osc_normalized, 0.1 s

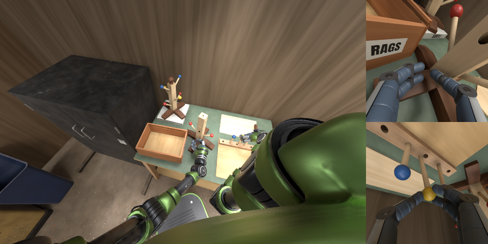R 342 -568 158, 56 7 -83, -13 99 0, 12, tips 0 -13 144, 12 17 146, -12 16 145. L 467 -272 62, 91 -10 -40, 10 -89 45, 10, tips 0 14 145, 12 -13 147, -12 -13 147. Camera 98 -27 882, 56 -22 -80, -36 -93 0

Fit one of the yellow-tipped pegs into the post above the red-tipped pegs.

[0.076, -0.027, 0.039, 0.060, 0.026, 0.031, 1.00, 0.000, 0.000, 0.000, 0.000, 0.000, 0.000, 0.000, 0.000, 0.000, 0.000, 0.000, 0.000, 0.000, 0.000, 0.000, 0.73, 0.000, 0.000, 0.000, 0.000, 0.000, 0.000, 0.000, 0.000, 0.000]
